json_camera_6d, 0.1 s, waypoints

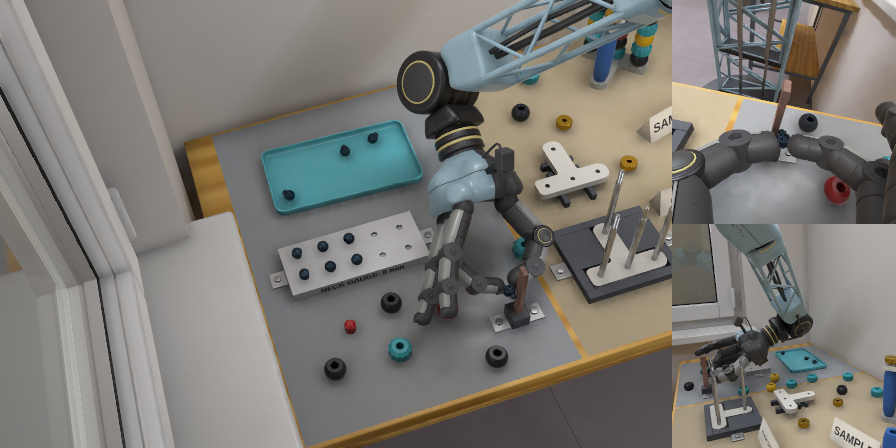R 211 78 1046, 28 94 -20, -93 22 -28, 7, tips 0 -17 159, 30 94 177, 0 13 161, -30 105 172. Base. Camera 1715, -8 -62 -78
{"arm": {"position": [0.211, 0.078, 1.046], "rotation": [0.220, -0.269, -0.938, -0.934, 0.218, -0.282], "gripper": 0.007, "thumb": [0.000, -0.017, 0.159], "index": [0.030, 0.094, 0.177], "middle": [0.000, 0.013, 0.161], "ring": [-0.030, 0.105, 0.172]}, "base": [0.000, 0.000, 0.000]}

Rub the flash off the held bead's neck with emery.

{"arm": {"position": [0.210, 0.074, 1.040], "rotation": [0.223, -0.276, -0.935, -0.935, 0.212, -0.286], "gripper": 0.000, "thumb": [0.000, -0.006, 0.151], "index": [0.030, 0.095, 0.176], "middle": [0.000, -0.003, 0.151], "ring": [-0.030, 0.109, 0.169]}, "base": [0.000, 0.000, 0.000]}
